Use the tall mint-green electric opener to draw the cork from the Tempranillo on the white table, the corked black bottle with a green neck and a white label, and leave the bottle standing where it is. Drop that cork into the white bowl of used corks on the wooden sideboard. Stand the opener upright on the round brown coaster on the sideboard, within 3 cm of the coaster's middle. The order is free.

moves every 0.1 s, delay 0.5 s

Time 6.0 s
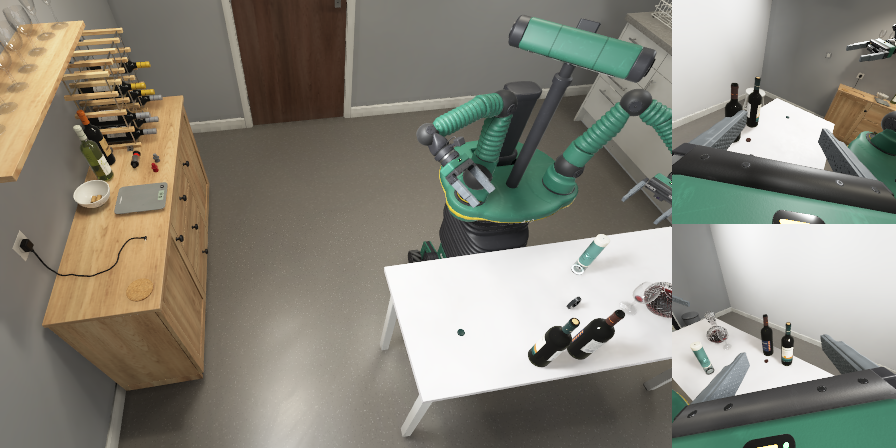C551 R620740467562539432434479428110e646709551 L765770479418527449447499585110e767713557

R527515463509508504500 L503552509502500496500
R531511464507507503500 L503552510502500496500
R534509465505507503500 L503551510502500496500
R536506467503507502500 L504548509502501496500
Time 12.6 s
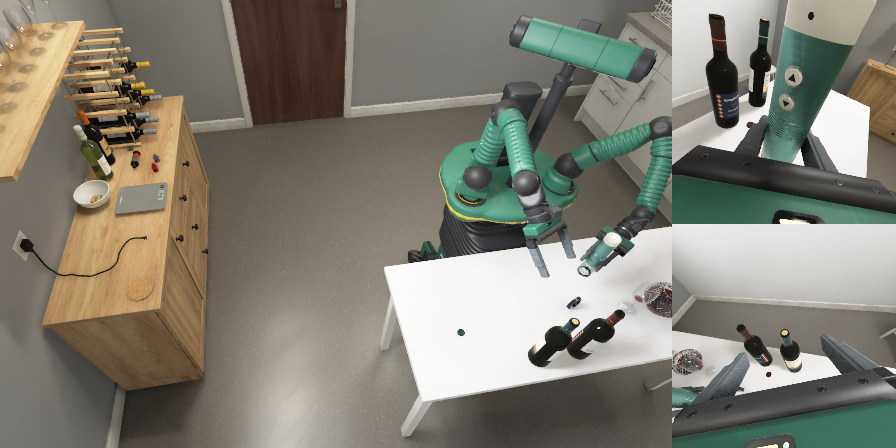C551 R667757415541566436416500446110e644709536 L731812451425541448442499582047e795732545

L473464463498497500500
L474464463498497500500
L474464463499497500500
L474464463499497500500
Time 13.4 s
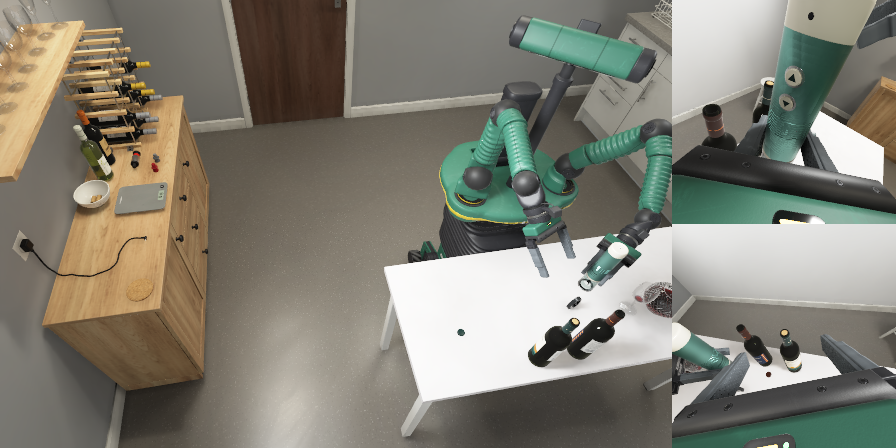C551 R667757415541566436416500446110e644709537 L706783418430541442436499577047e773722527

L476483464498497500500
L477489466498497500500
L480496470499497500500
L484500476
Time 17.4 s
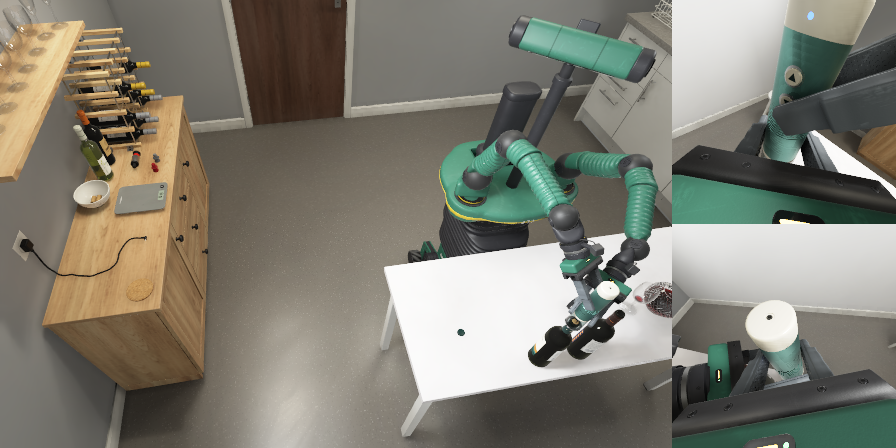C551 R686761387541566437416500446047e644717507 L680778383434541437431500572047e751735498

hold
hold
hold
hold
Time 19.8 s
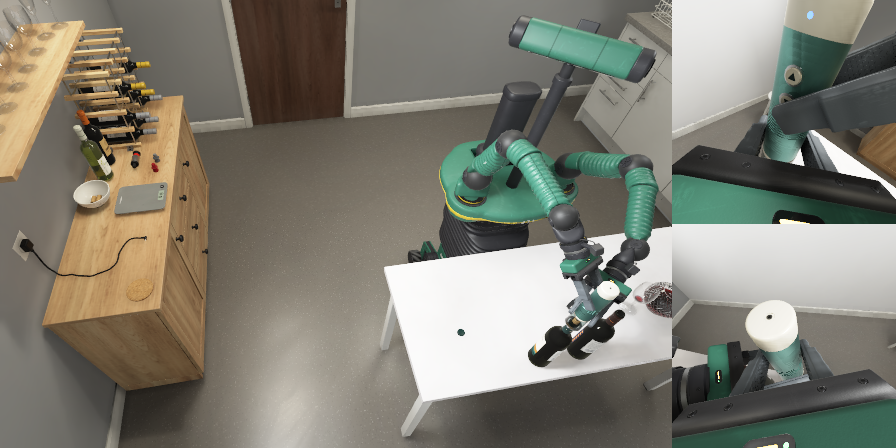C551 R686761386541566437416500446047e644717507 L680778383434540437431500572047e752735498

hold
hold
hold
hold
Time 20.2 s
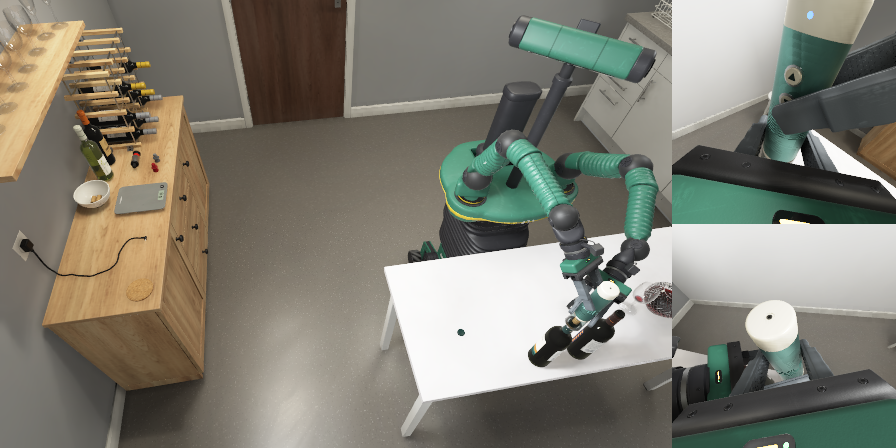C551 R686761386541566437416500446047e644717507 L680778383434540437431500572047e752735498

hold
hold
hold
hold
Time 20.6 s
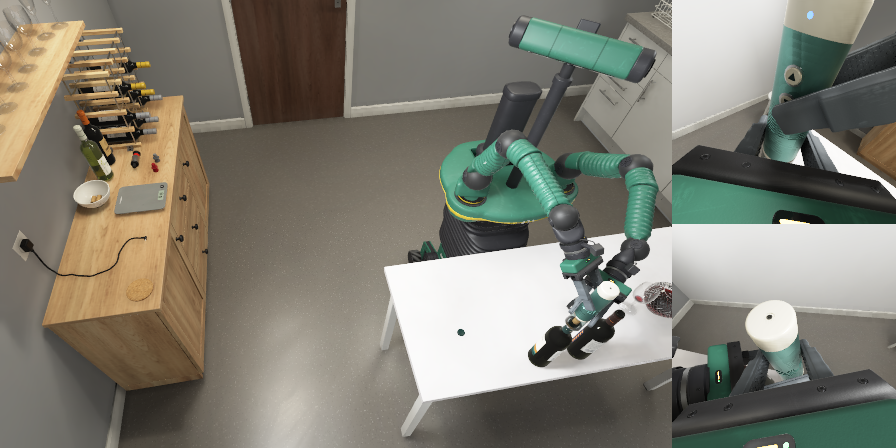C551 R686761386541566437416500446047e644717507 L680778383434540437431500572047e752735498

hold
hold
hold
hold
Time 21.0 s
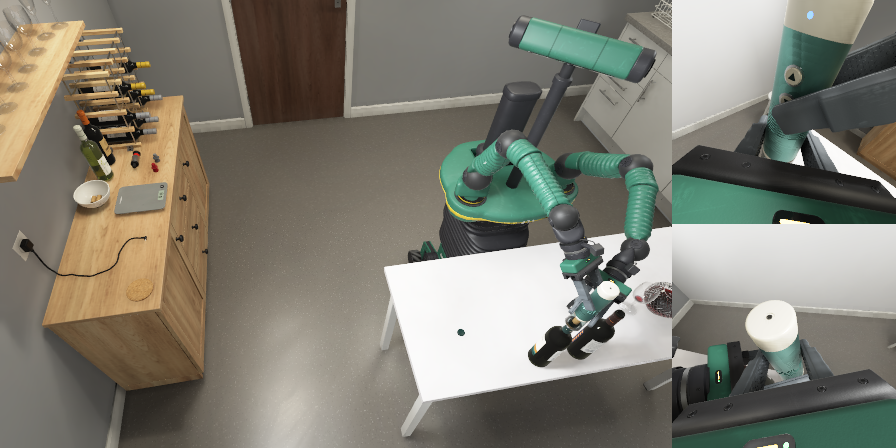C551 R686761386541566437416500446047e644717507 L680778383434540437431500572047e752735498

hold
hold
hold
hold
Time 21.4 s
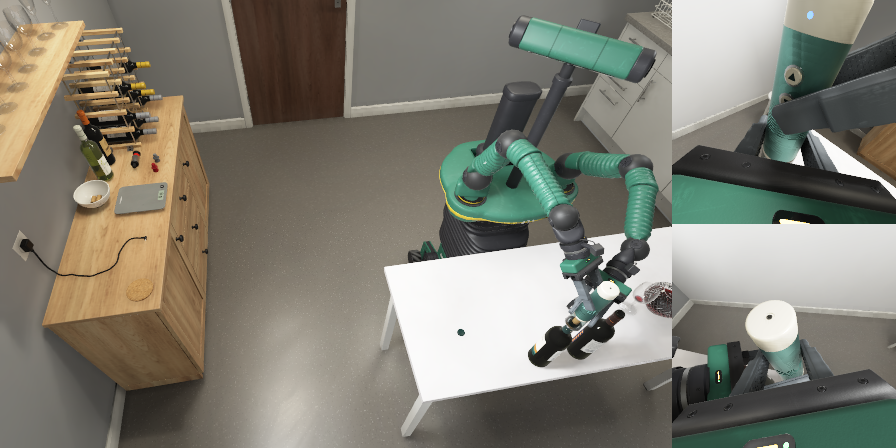C551 R686761386541566437416500446047e644717507 L680778383434540437431500572047e752735498

hold
hold
hold
hold
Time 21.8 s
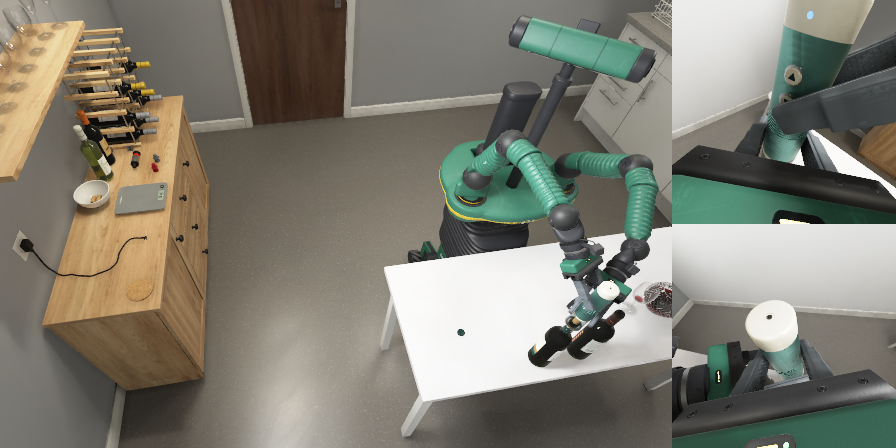C551 R686761386541566437416500446047e644717507 L680778383434540437431500572047e752735498

hold
hold
hold
hold
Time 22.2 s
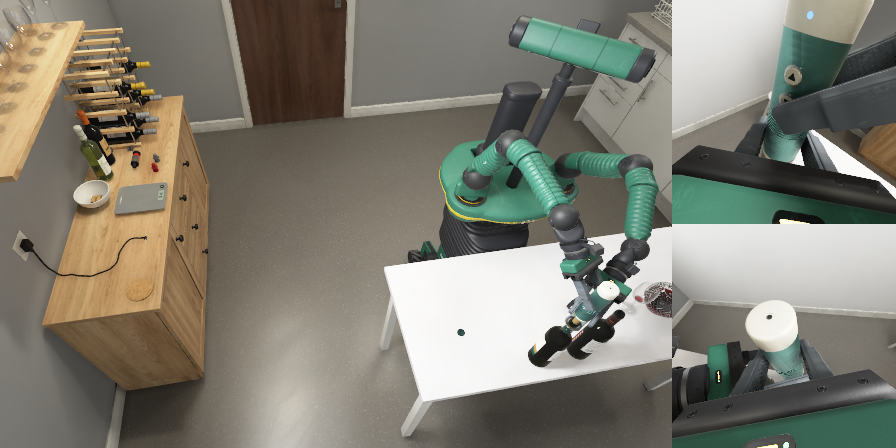C551 R686761386541566437416500446047e644717507 L680778383434540437431500572047e752735498

hold
hold
hold
hold
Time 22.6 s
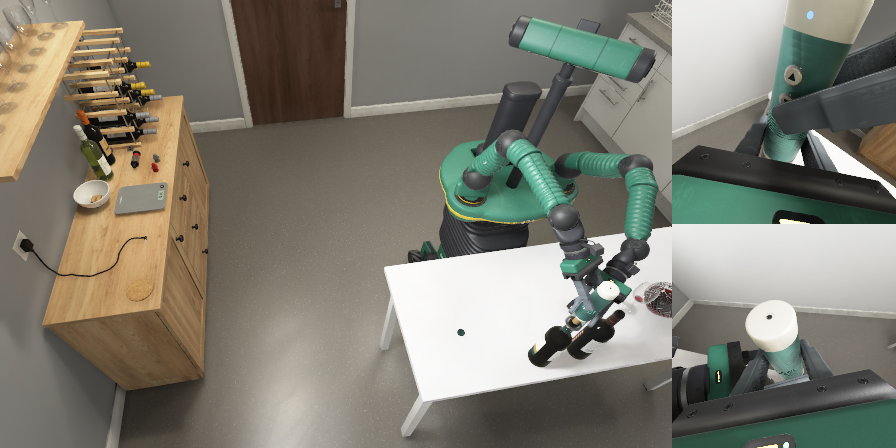C551 R686761386541566437416500446047e644717507 L680778383434540437431500572047e752735498

hold
R500496500500500500519 L501500502
R500493500 L501497502
R500488500 L501491502
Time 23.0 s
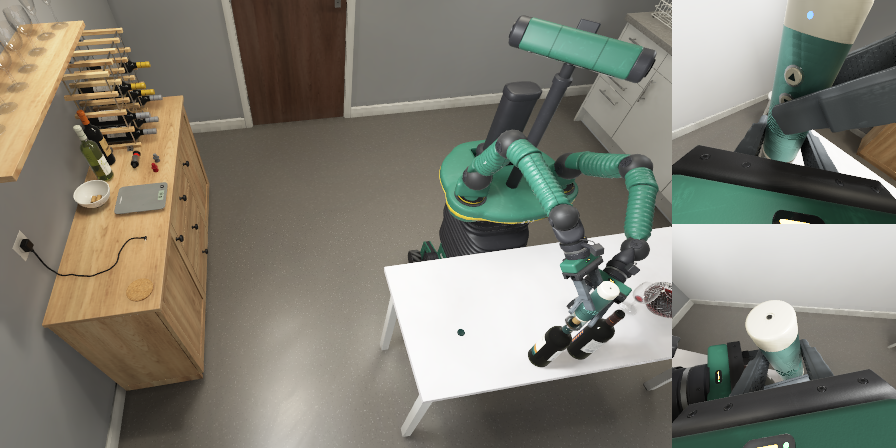C551 R686761387541566437416500446047e644717507 L680778383434540437431500572047e752735498

R500484501500501501500 L500484502
R500478502501503501500 L500479502
R500475502502505501500 L500479502
R501472500503508502500 L500480503
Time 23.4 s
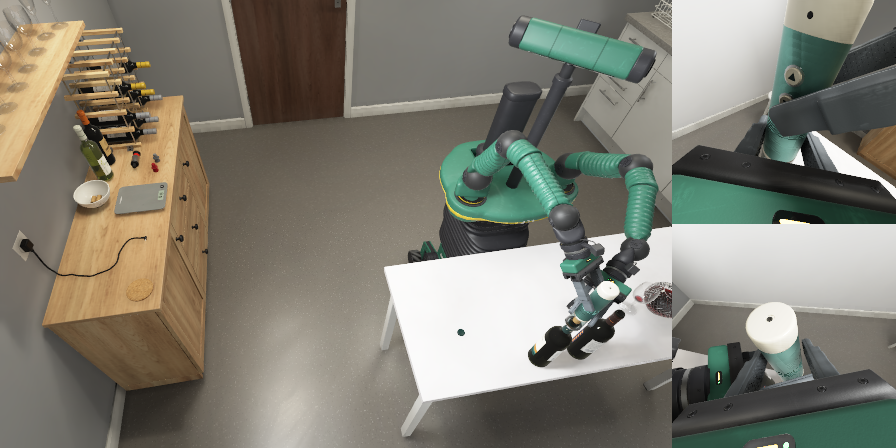C551 R686761386541566437416500446063e644717507 L680778383434540437431500572047e752735499

R501470500504510503500 L501480503
R500471504504510503500 L500482507
R498475512504509502500 L499484514
R496483526 L496489528500499500500
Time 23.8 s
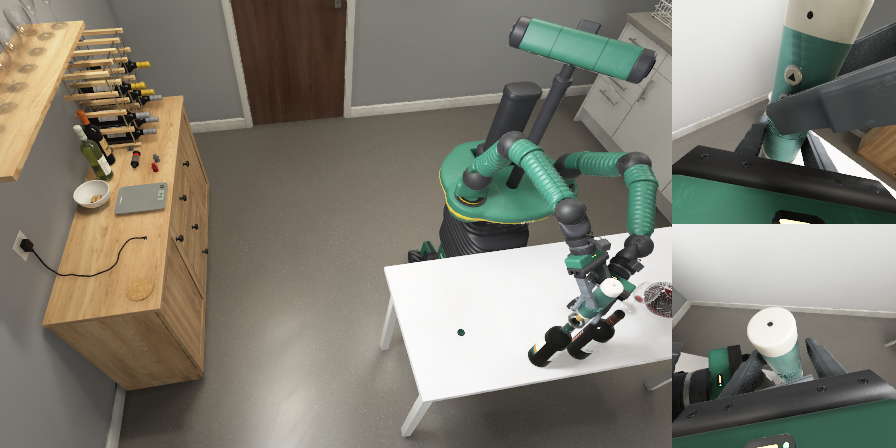C551 R686752386538567436414500449066e646717506 L680771383434541437431500572047e749733500

R495492539501502501500 L494495540500498500500
R493506545500500501500 L493508545
R494520543500498501500 L494522542500499500500
R495536534501498500500 L495537533500499500500e533506502
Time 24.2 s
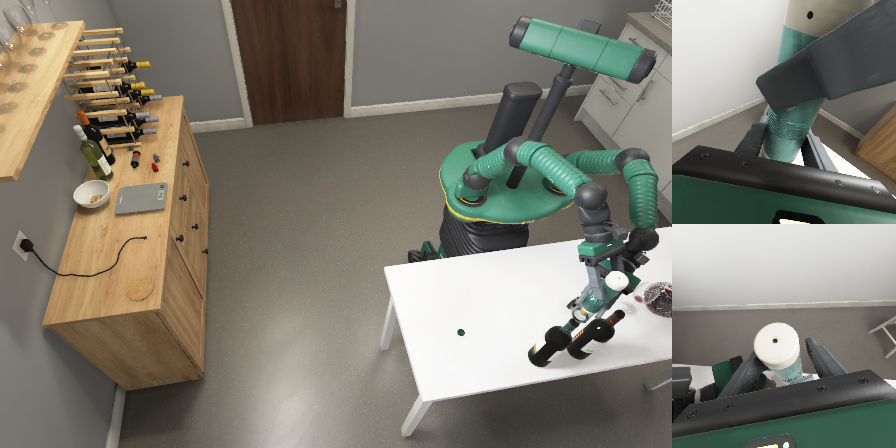C551 R686743386528572436408500460066e650719503 L680765384434541437431500572047e748731502

R496545527501498500500 L496546526501499500500
R497547524501498500500 L497547524501499500500
R497542524501498500500 L498541524501499500500e547543477
R497531520 L498528520e531535483
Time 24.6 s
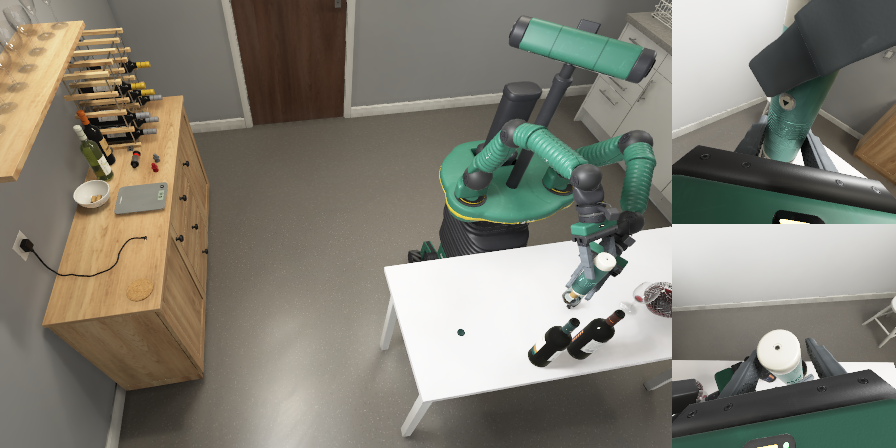C551 R683742402525572436407500463066e649713516 L677766400435540435429500571047e751722513

R498519514501499501500 L497518514500500501500e516523489
R498509507 L498509507
hold
R499499501500500500500
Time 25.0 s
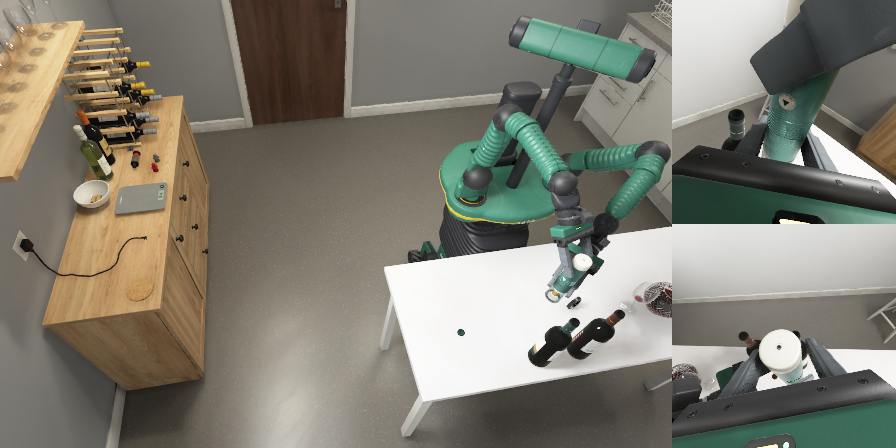C551 R682763414528573437408500460066e646709534 L676788412438541433427500568047e774735507

hold
R500498502
hold
L499498501
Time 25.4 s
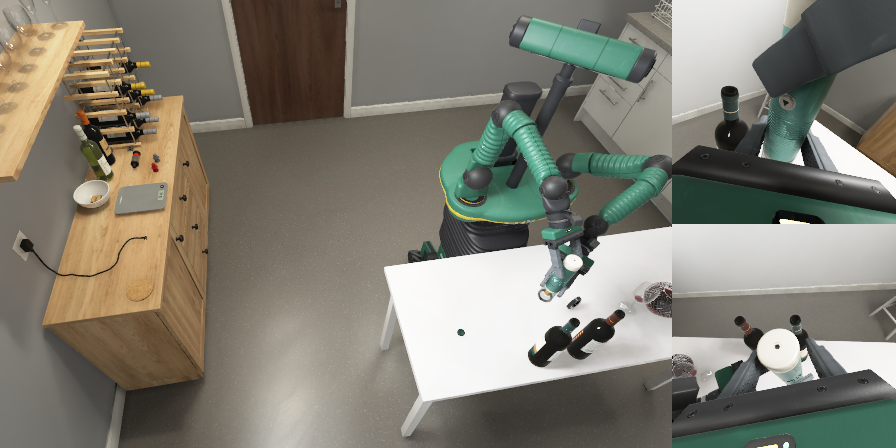C551 R681769417528573438409500459066e645709536 L676793415437540433427499568047e779742505

R502498502 L498498501
hold
hold
hold
B500499499
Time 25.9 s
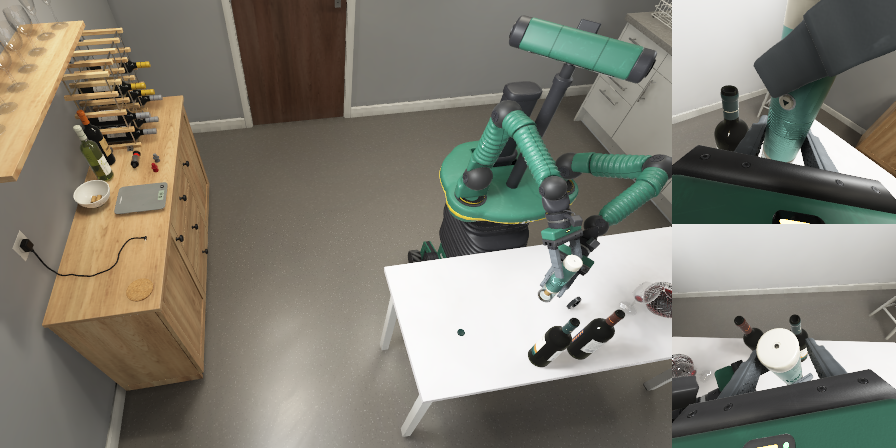C551 R681769417528573438409500459066e645709536 L675793415437540433427499568047e778741505

B499494496
B497486493
B495479489
B493472485
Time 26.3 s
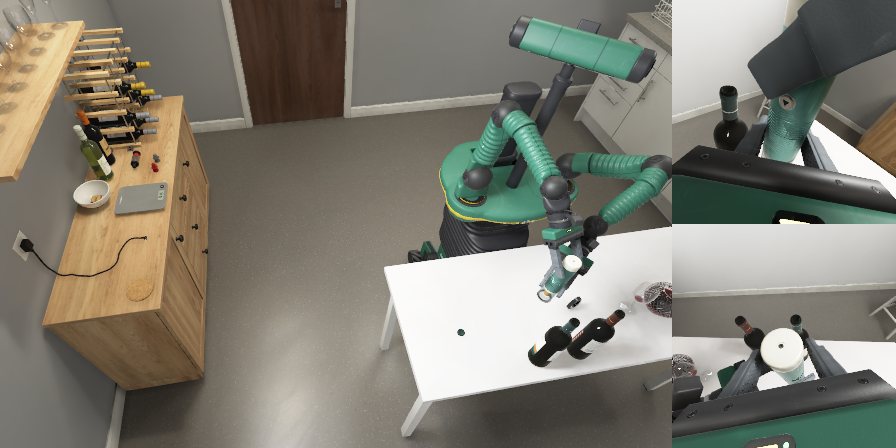C551 R682769417528573438409500459066e645709536 L675793415437540433427499568047e778741504

B491466481
L496498501499499499500 B490460478
L498498502 B489455475
B487449472
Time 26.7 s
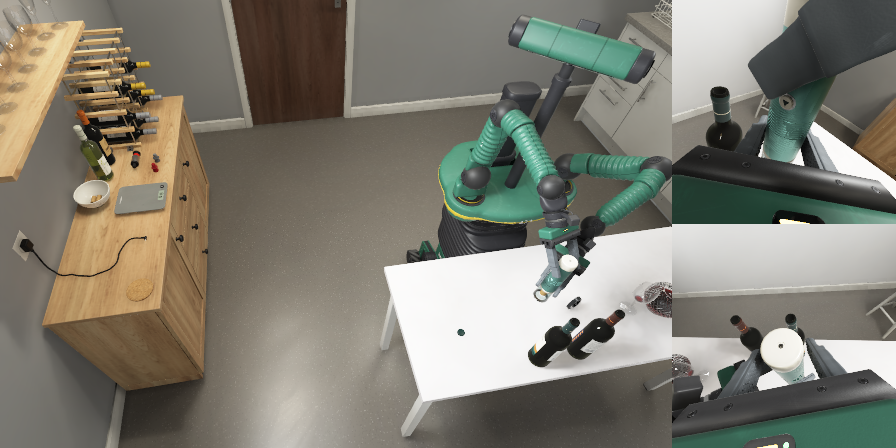C551 R677769418526573437408499461066e642709536 L670793416436540434428499569047e775741503

B485445469
B484441467
B484438465
B483436464
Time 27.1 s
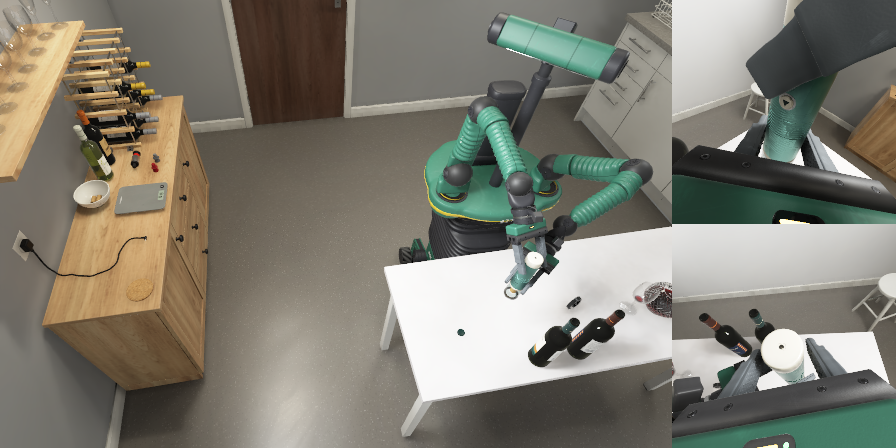C551 R650769421523573436406500466066e625709541 L643793419433540438432500574047e755742500

B482434463
B482433463
B483433463
B482433463
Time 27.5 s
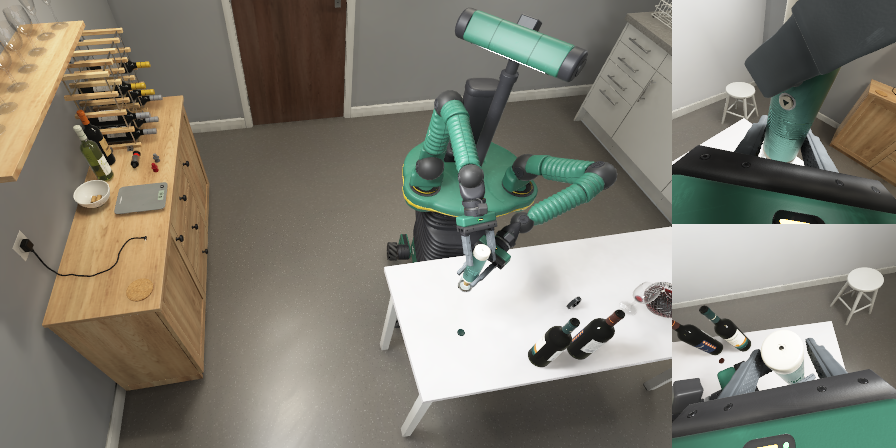C551 R610769429516573434403500476066e599709550 L603793428427540445440500580047e724742497

B482434463
B483436464
B484439466
B485443468
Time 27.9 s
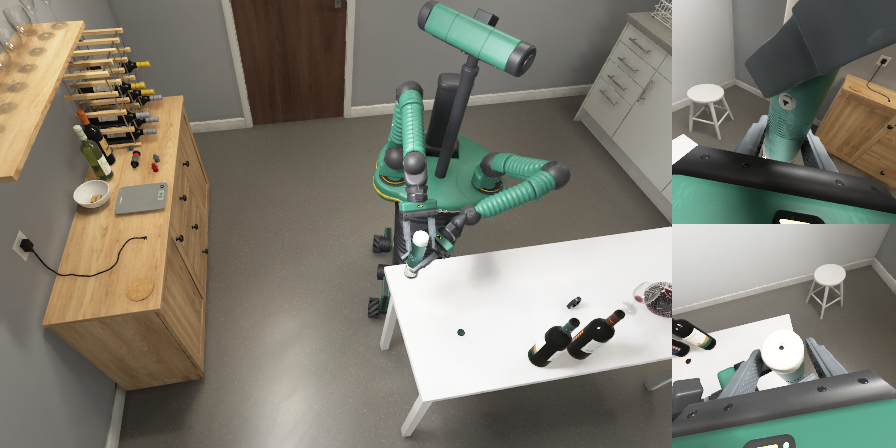C551 R564769443509573432401500487066e567709565 L557793443421540453449500586047e687742498

B486447470
L504497500 B488451473
B489456476
B490462479
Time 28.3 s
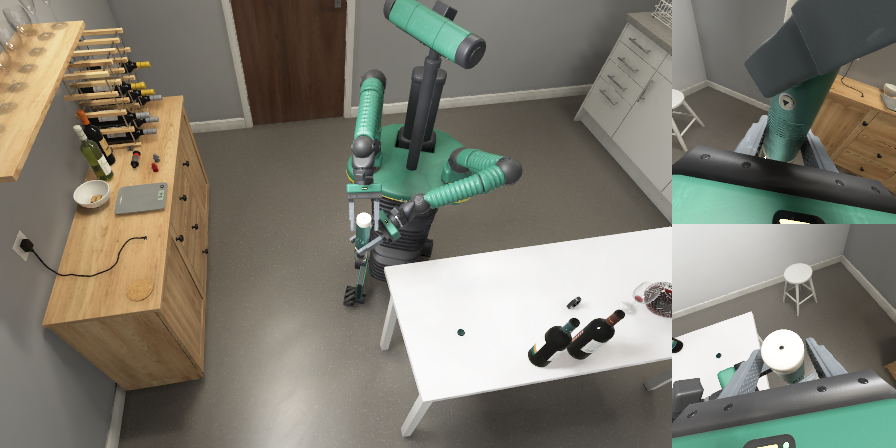C551 R521769462501573432400500498066e538709583 L514793463417540463459500591047e649742503

B492469482
B494475486
B496482490
B498489494
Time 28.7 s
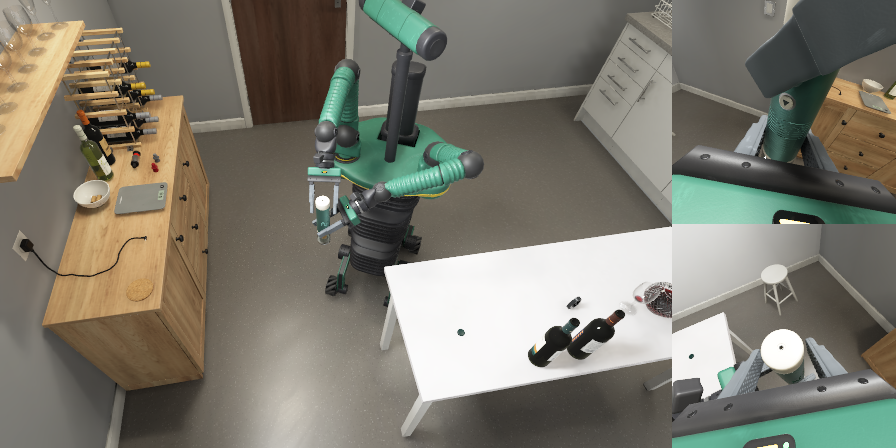C551 R489769481495573432400500507066e516709600 L482793482414540470468500595047e619742510

B499495497
B503498496
B509497491
B516494485
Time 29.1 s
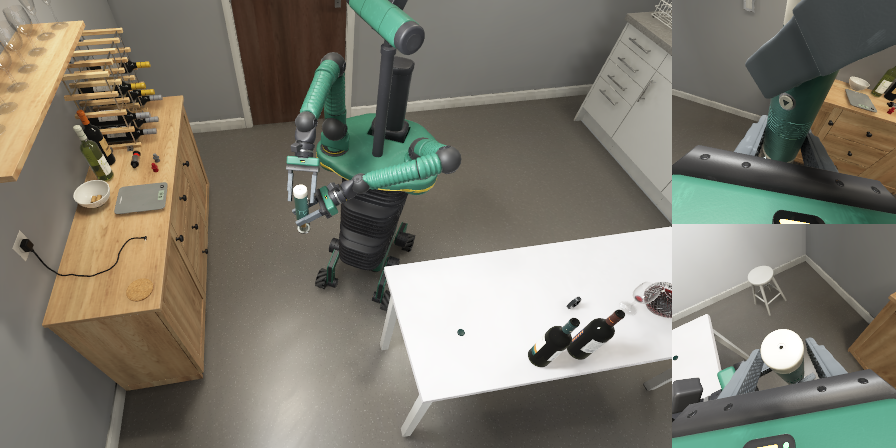C551 R471769493492573432401500512066e503709612 L464793494412540475472500596047e601742516

B522490478
B528487472
B534485466
B539483461
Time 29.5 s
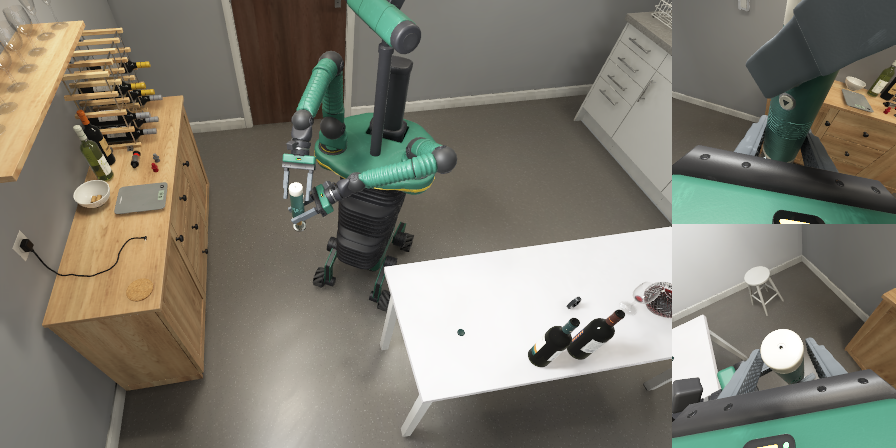C551 R468768494490573432401500514066e500709614 L461793496411540476474500597047e597742516

B544481456
B549478451
B552476446
B555474443
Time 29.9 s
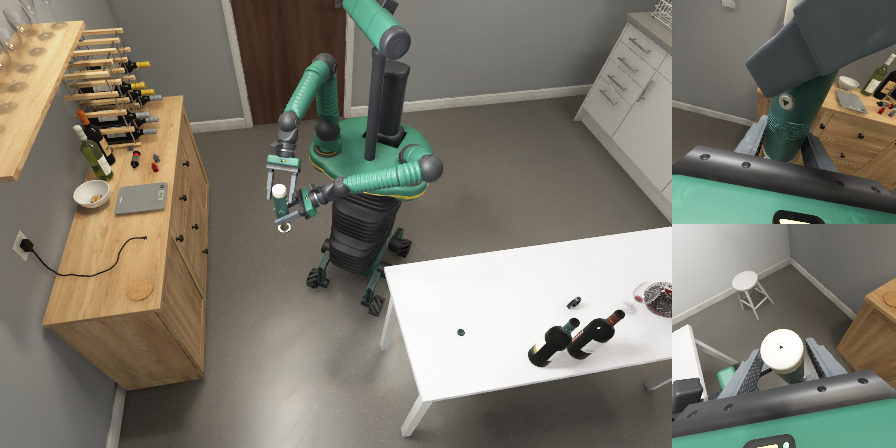C551 R447769493484573434403500523066e489709609 L440793495410540484483500599047e576742503

B559472440
B561471438
B562471436
B563470435
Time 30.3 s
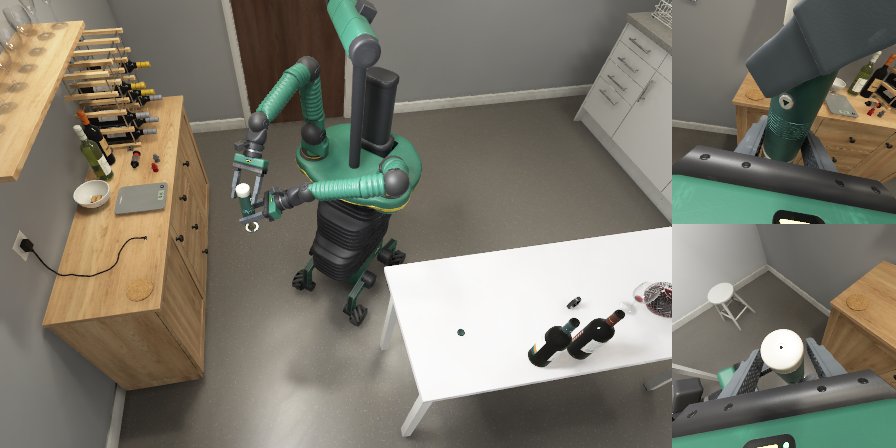C551 R412769495474573437407500537066e472709603 L406793498408540498498500600047e541742486

B563469435
B563470436
B562471437
B561471438
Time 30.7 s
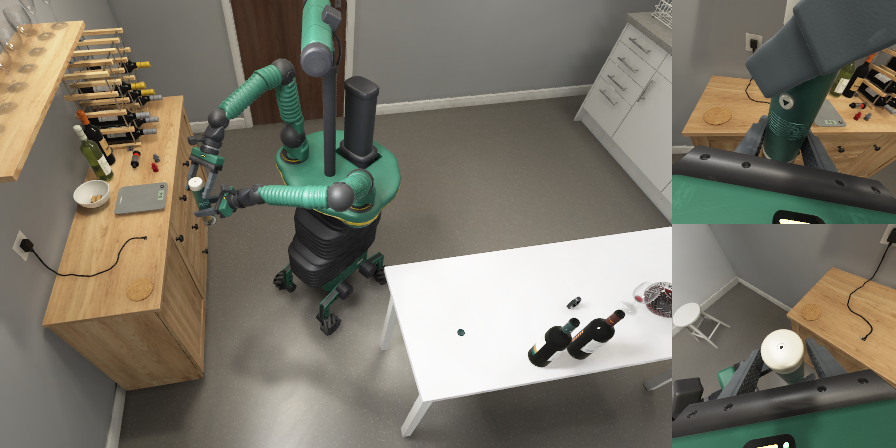C551 R368769505463573443416500555066e448709600 L363793510410540516517500598047e493742472

B558472440
B555474443
B552476447
B548478451
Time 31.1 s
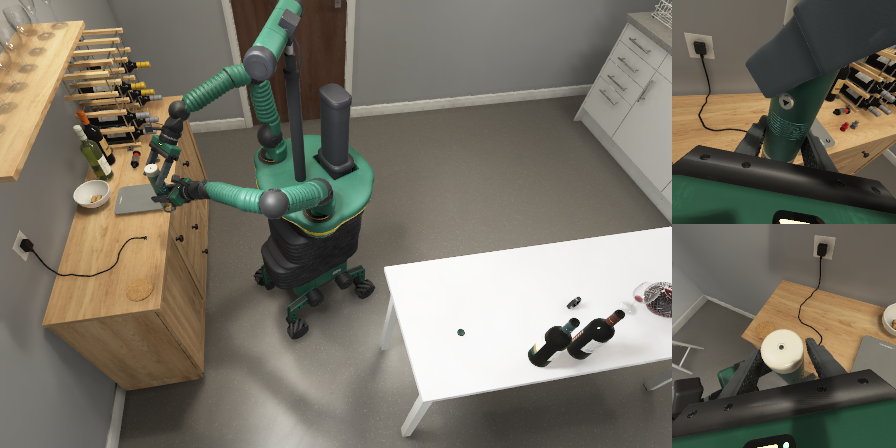C551 R326769525452573452429500570066e423709602 L322793531415540534537500593047e442742467

B544480455
B539483461
B533485467
B527488472
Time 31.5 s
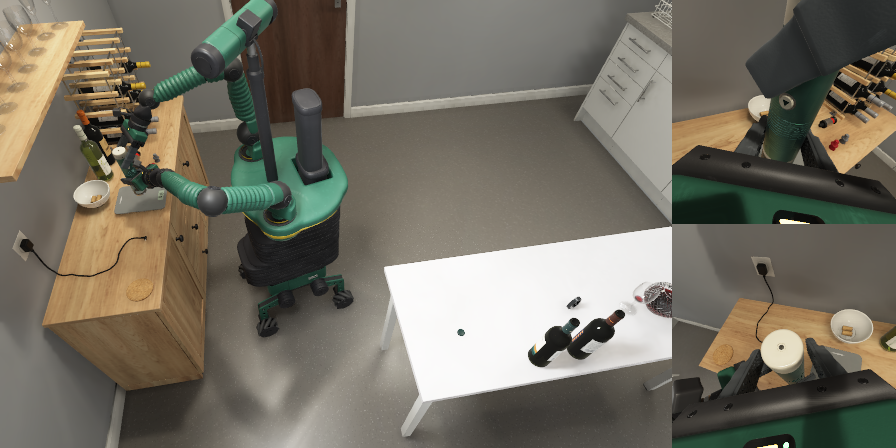C551 R296769547445573460441500581066e407709606 L292793553421540547551500586047e406742470

B522491478
B516493484
B509496491
hold
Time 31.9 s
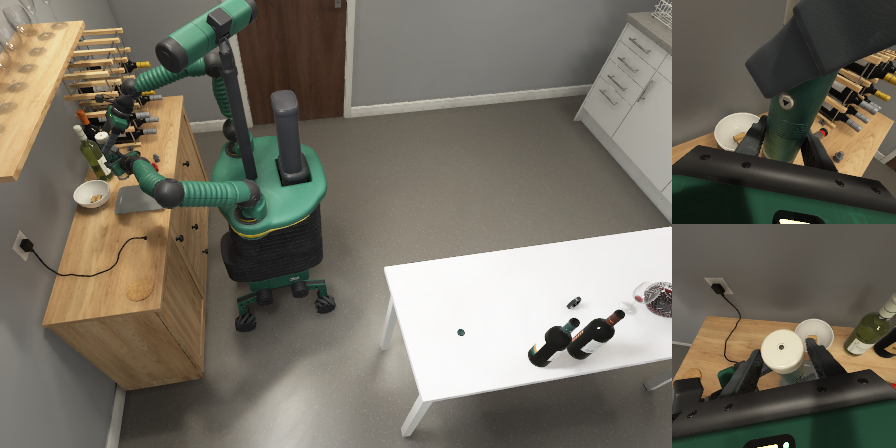C551 R273769568440573467452500588066e391709613 L271794575428541556562500579047e371742478

hold
hold
hold
hold
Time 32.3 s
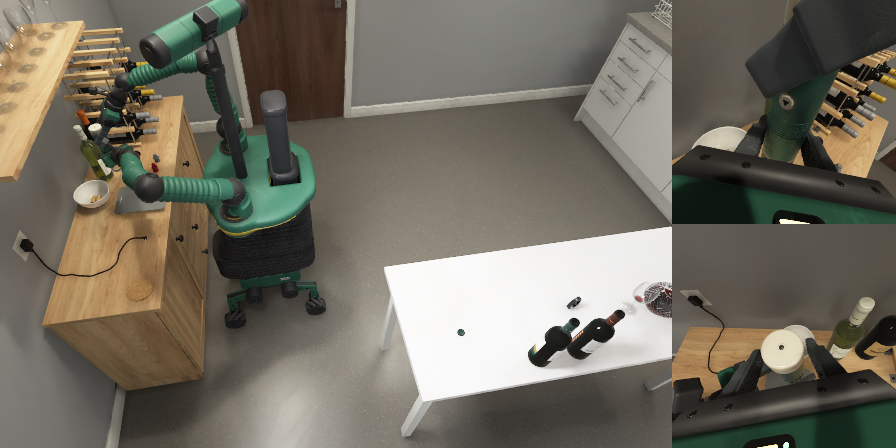C551 R264769579438573471458500591066e383709617 L262794586432540561567500575047e354742484

hold
hold
hold
hold
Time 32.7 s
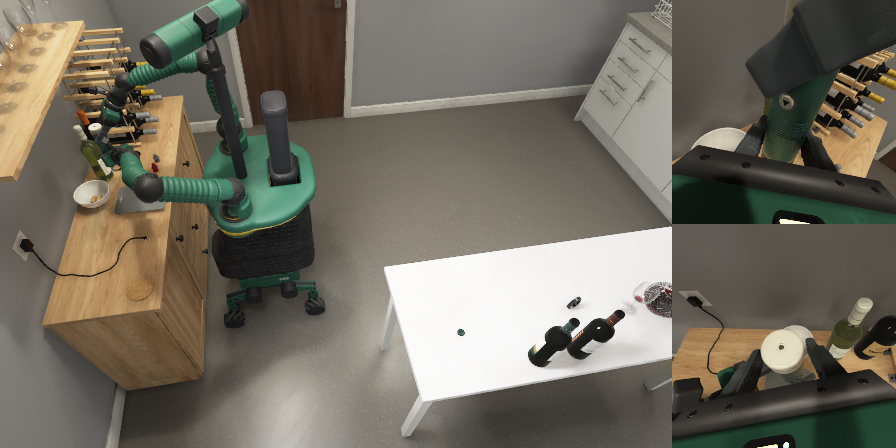C551 R264769579438573471458500591066e382709617 L262793586432540561567500574047e352742484

hold
R498501499 L498501498
R495505497500499500500 L495504496500499500500
R489511494500498500500 L489510494500498500500
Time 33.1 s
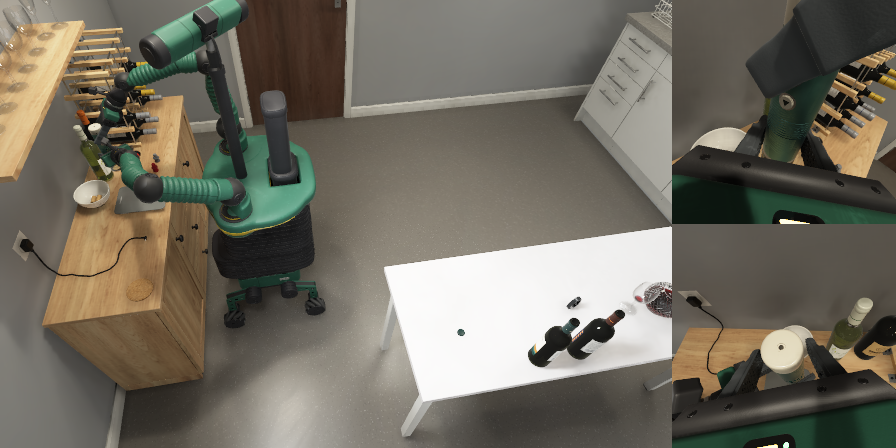C551 R264769579438573471458500591066e382709617 L262793586432540561567500574047e352742484

R484515491500498500500 L483514491500498500500
R479519488500498500500 L478519488500498500500
R475522486500497501500 L474521486500497500500
R472523485 L472522485
R472522486499498501500 L472521484500498500500
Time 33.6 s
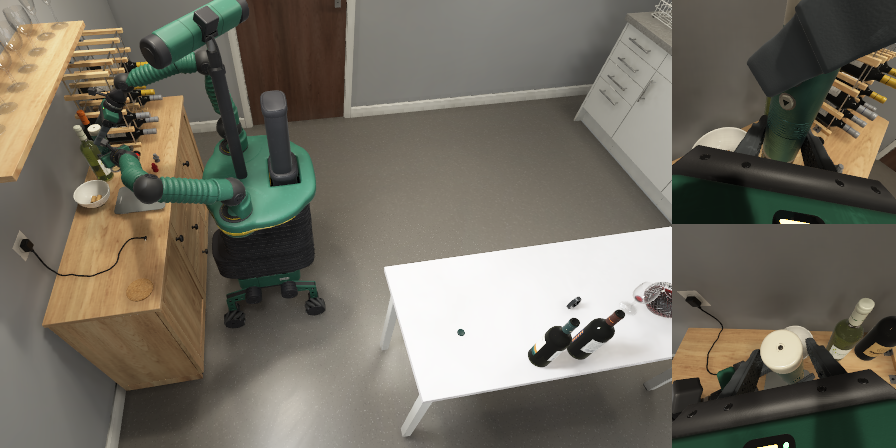C551 R263770579438573471457500590066e380709617 L261795585432540561566500575047e352743484

R474518486 L474517485500498501500
R477514488 L477513487
R482510490 L481509490
R486506492500500501475 L486506492
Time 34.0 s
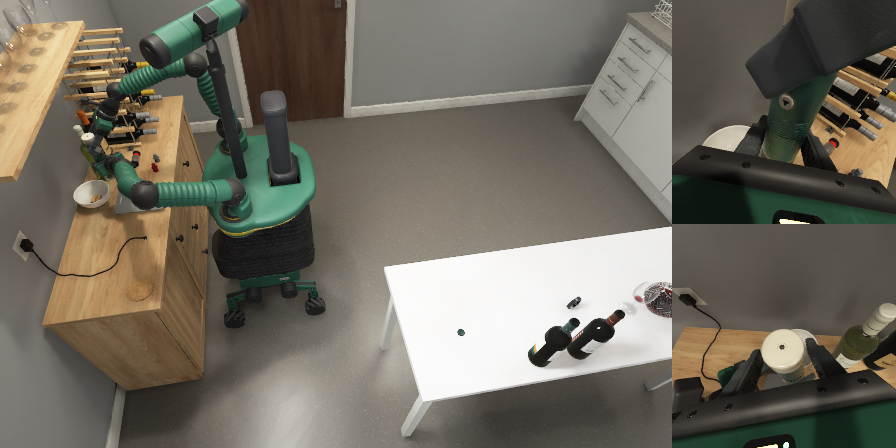C551 R254778574440574469454500589066e369711615 L251803581430541558564500577047e346751483

R490503494 L491503495
R494502497 L495501496
L499499499
R501498500500500500500 L501497500
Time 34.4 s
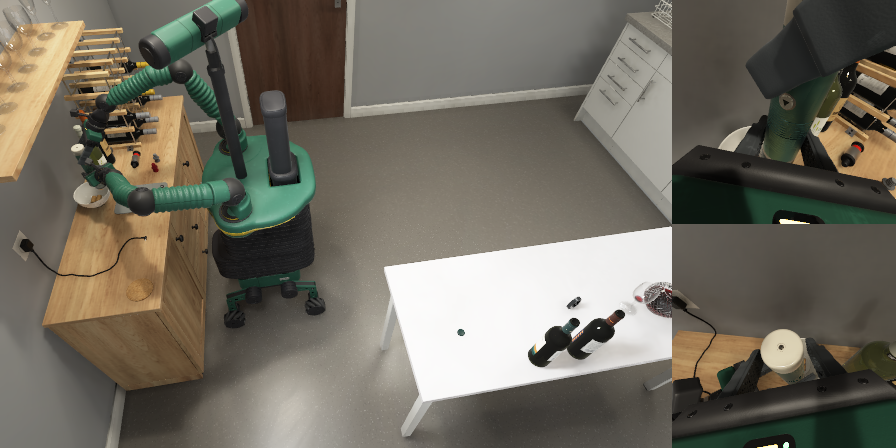C551 R242787569440573468452500588066e356716612 L239812575428540557562500578047e341759484

R502498500
R502498500500500500490
hold
hold
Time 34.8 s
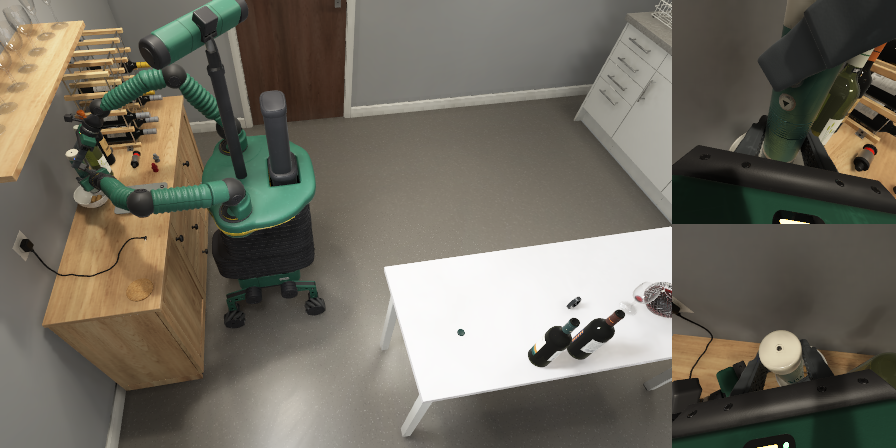C551 R236790566440573468452500588048e350719610 L234815572428540557562500578047e340762485

hold
hold
hold
hold
